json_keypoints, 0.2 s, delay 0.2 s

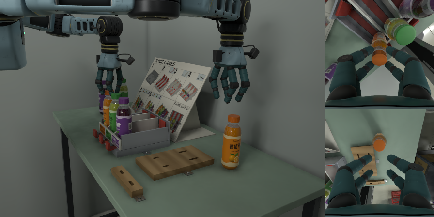R 600 -272 224, 0 0 -100, -9 -100 0, 30, tips 19 -23 131, 19 23 131, -19 23 131, -19 -23 131. L 399 114 182, -3 3 -100, -75 -66 0, 23, tips 19 19 131, 19 -20 131, -19 -19 131, -19 19 131. Base. Camera 63 -836 397, 49 83 -27, 86 -50 1
{"right": {"points": [599.8, -271.3, 344.1, 601.8, -246.8, 224.1, 597.5, -296.4, 224.2], "thumb": [18.5, -23.1, 131.2], "index": [18.6, 22.8, 131.4], "middle": [-18.6, 23.0, 131.4], "ring": [-18.6, -23.3, 131.1]}, "left": {"points": [401.8, 110.7, 302.3, 382.6, 99.6, 182.5, 414.7, 127.8, 182.4], "thumb": [18.7, 19.4, 131.1], "index": [18.6, -19.6, 131.1], "middle": [-18.6, -19.3, 131.1], "ring": [-18.6, 18.8, 130.9]}, "base": [0.0, 0.0, 0.000]}

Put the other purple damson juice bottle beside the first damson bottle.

{"right": {"index": [18.6, 22.9, 131.3], "middle": [-18.6, 23.1, 131.3], "ring": [-18.6, -23.4, 131.1]}, "left": {"points": [402.3, 112.0, 318.9, 380.5, 98.6, 199.1, 417.9, 131.4, 198.9], "thumb": [18.7, 23.3, 130.8], "index": [18.6, -22.9, 130.9], "middle": [-18.6, -23.3, 131.2], "ring": [-18.6, 23.3, 130.9]}}
